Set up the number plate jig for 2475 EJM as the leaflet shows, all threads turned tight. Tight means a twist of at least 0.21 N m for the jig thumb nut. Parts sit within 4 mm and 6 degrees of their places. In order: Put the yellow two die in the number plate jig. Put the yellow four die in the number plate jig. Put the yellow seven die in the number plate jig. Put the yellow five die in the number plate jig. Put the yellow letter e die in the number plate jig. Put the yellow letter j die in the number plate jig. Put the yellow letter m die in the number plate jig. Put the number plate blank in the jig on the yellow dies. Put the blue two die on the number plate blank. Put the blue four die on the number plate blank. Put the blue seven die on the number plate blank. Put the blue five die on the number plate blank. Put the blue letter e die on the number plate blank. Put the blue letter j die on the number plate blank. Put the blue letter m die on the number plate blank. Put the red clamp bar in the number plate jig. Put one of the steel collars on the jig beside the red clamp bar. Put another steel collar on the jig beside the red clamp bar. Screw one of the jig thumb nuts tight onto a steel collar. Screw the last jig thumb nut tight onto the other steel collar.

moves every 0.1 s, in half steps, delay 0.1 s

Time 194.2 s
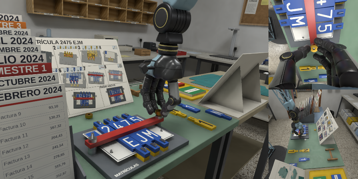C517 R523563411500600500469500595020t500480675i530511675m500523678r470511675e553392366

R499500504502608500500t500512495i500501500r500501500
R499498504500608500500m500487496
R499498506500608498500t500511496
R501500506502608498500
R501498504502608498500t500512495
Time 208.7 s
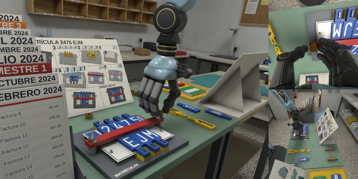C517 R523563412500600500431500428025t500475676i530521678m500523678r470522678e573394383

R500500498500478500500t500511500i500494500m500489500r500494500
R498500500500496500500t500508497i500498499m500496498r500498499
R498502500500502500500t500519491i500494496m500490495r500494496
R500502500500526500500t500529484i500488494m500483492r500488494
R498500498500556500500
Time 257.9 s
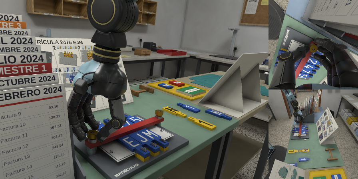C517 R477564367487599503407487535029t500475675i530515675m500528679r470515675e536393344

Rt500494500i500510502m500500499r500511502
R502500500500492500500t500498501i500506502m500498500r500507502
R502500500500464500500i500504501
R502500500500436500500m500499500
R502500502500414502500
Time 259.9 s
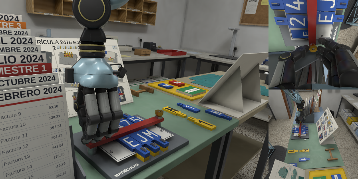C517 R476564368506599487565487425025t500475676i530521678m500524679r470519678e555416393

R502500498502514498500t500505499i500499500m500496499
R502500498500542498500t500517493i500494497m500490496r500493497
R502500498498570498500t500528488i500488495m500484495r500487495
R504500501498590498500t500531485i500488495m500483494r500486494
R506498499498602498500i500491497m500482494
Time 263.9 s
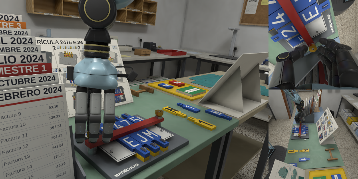C517 R477564367503599486541486410033t500470676i530527679m500527678r470526678e555414391

R498502500502426502500t500508501i500490500m500491500r500490500
R498500498502458500500t500511500i500489500m500489500r500489500
Rt500505500i500494500m500499500r500495500
R500500498500498500500t500503499i500499500m500497499r500499500
R502502500500508500500t500515494i500495497m500490496r500495497
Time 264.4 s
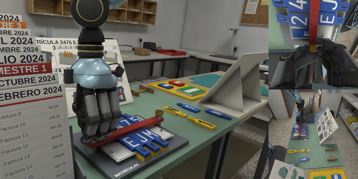C517 R476564367506599489569488429024t500475677i530516679m500523679r470516678e555417394

R502502500498534500500t500526488i500489495m500484494r500489495
R502500498498562498500t500533483i500485493m500479492r500485493
R504500499498586498500t500531485r500490496
R507498495498602498500m500477492r500494498
R508496494498608498500i500498500r500498500
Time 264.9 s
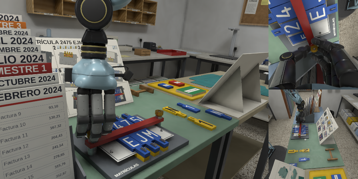C517 R476564368500599486520486403020t500480675i530501671m500524679r470502672e554412389

R508496494497608497500t500527487m500475491
R506496491497608497500
R504496491499608496500
R502496490499610496500t500528487i500499500m500474491r500499500
R500498490498610498500m500473490
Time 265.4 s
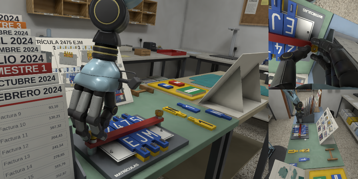C517 R477564368489599489426485435019t500482675i530500672m500524679r470500672e550401375

R498496491498608498500
R495496493498606498500
R494496492498604498500
R493496494500600498500t500521491m500477492
R493496496500586498500t500508497m500491498
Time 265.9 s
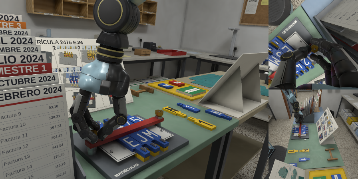C517 R478564367486599499403487519019t500482675i530500672m500525680r470500672e540394354

R492496498500570498500t500499500m500500501
R494498501500542500500i500501500m500501500r500501500
R494498501502518500500t500500499i500502500r500502500
Rt500501499m500502499
Rt500500499i500504500m500503499r500504500
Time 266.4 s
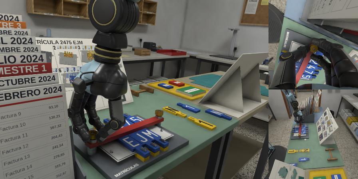C517 R477564367487599503410487542024t500478675i530501672m500526680r470501672e536393345

R498500500500500500500t500496499i500511502m500505499r500511502
Rt500491499i500520504m500505499r500520504
Rt500490500i500520505m500502499r500520505
Rt500494501i500515504m500499500r500514504
R500498502500496500500t500499501m500498500r500508502
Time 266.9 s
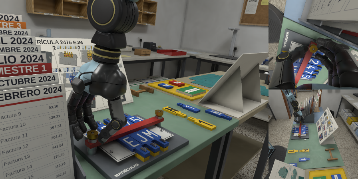C517 R477564367487599503410487542038t500469675i530523677m500530678r470523677e536393345

R500500502500472500500t500502501i500504501m500497500r500504501
R502500502502442502500
R503500503501418504500
R502498502501406504500
R500500502502400502500i500501500
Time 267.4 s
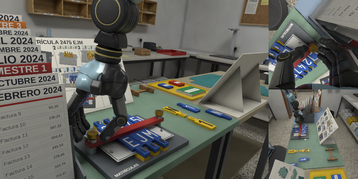C517 R477564367486599497402485491033t500471676i530526678m500528678r470526678e542395358

R498500502500396502500e540526585
R500500502499396504500
R500500502499396504500
R500500502501396504500
R498500502501396504500
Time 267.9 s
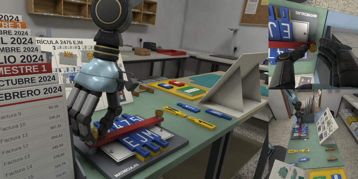C517 R477564367491599487449484415033t500471676i530527678m500527678r470526678e551403378

R498500502501396504500
R498502500502396502500r500501500
R496502499502396502500
R497500497502398502500t500502500i500499500m500498500r500499500
R498500500501408504500t500505500i500496500m500494500r500495500
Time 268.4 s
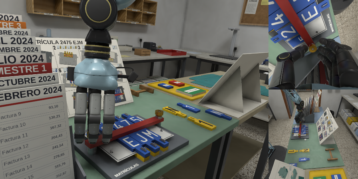C517 R477564367503599486546486412031t500472676i530527678m500526678r470526678e556414392

R498500500502422502500t500508500i500492500m500491500r500492500
R500500500502452500500t500510500i500490500m500489500r500490500
Rt500501499i500493500m500499499r500494500
R500500498500498500500t500510496i500498499m500493497r500498499
R500502498500502500500t500522490i500494496m500487494r500494496
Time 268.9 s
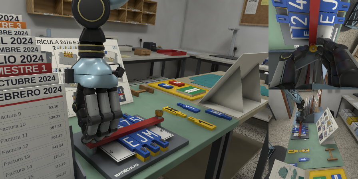C517 R476564367506599488569487429023t500476676i530517677m500522679r470517677e556418395

R500500500498524498500t500532484i500489494m500481492r500489494
R502500498498554498500t500529486i500491496
R507498497498580498500t500528487i500493498m500477492r500493498
R509496496498594498500m500476492
R508496494497600495500r500498500
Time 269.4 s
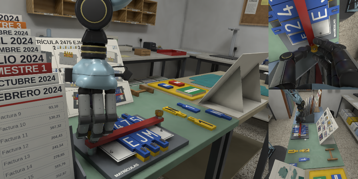C517 R476564369500599485519486403019t500482674i530506672m500524679r470506672e555413391

R506496493497602495500m500475491
R506498491497602495500
R504496491498602498500t500524489m500474490
R502498490498602498500
R500498490498602498500
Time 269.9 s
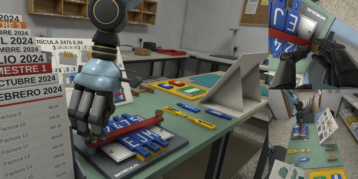C517 R477564368490599488436484425019t500482674i530506672m500525679r470505672e552403378

R498498491498594498500
R498498491498580498500
R495496493498550498500
R496498491498522500500
Rm500473489
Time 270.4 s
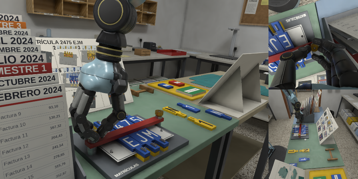C517 R477564369487599492409484461019t500482674i530506672m500525679r470505672e547398367

hold
R496498489500504500500t500523489
R496498489500528500500
R497498487498556498500
R497496485498580498500
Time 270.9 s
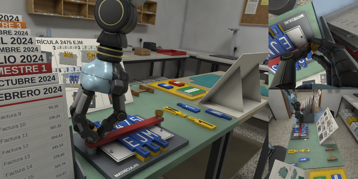C517 R478564369486599495402485485019t500482674i530506672m500524679r470505672e545396363

R495496485498594498500t500526487m500477492
R494496488498592498500
R493498494498582498500t500522489m500480493
R490498498500554500500t500509496m500490497
R489496495502524500500t500499500m500499499
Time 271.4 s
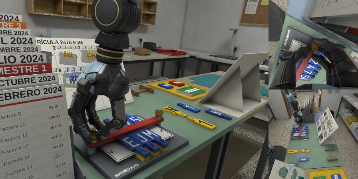C517 R478564367487599502412488546020t500482674i530506672m500526680r470505672e537393346

Rt500499500i500501500r500501500
Rt500499500m500501500
Ri500502500m500501500r500502500
Rt500500499i500503500m500503500r500503500
Rt500496500i500510502m500505500r500510502
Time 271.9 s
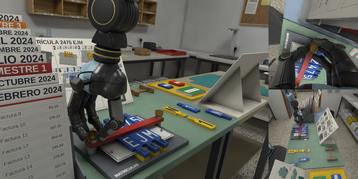C517 R477564367487599503412488546026t500477675i530507672m500527679r470507672e536393344

Rt500493500i500515504m500503499r500515504
Rt500492501i500515505m500500499r500515505
R500500500t500495501i500511503m500498499r500511503
Rt500499501i500506502r500507502
Ri500503501
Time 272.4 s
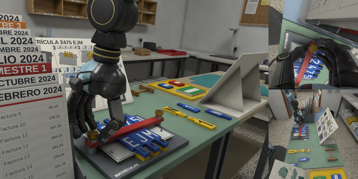C517 R477564367487599503412487547035t500470676i530525677m500528678r470524677e536393344

Ri500502501m500499500
hold
Ri500501500r500501500
hold
Rt500499500i500501500r500502500
R503488503t500496500i500505500m500504500r500505500
R508472508498500498500t500492500i500508500m500507500r500508500
R517452516t500490500i500511500m500510500r500510500
R524436522497500495500t500488500i500511500m500511500r500511500
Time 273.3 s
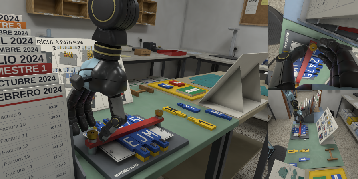C517 R479559369488599502412488547045t500465676i530534678m500534678r470534678e540390344

R529420527495500493500t500488500i500511500m500511500r500511500
R530410531494500490500
R531410534494500490500
R529414533496500491500
R524426528495500493500
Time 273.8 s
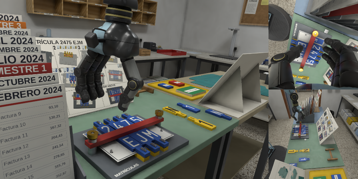C517 R486539375494600499412495547067t500454676i530544678m500544678r470544678e555379343

R519438523497500493500
R518454519497500495500
R513464513
R508480508498500498500
hold
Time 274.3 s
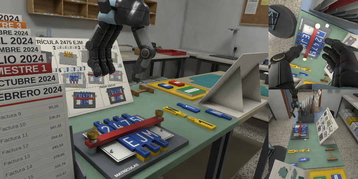C517 R491526380497600497412499547068t500453676i530544678m500544678r470544678e563375341

hold
R500500500
hold
hold
hold
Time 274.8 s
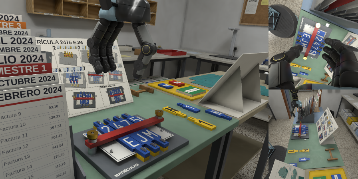C517 R491526380498600497412499547068t500453676i530544678m500544678r470544678e562375341

hold
hold
hold
hold
hold
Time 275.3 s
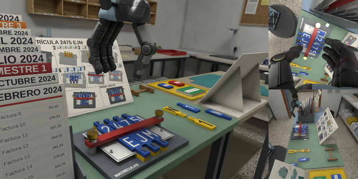C517 R491526380498600497412500547068t500453676i530544678m500544678r470544678e562375341

hold
hold
hold
hold
hold
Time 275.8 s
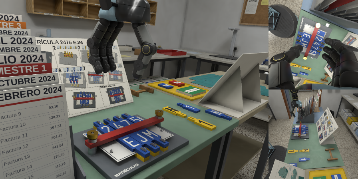C517 R491526380498600497412500547068t500453676i530544678m500544678r470544678e562375341

done
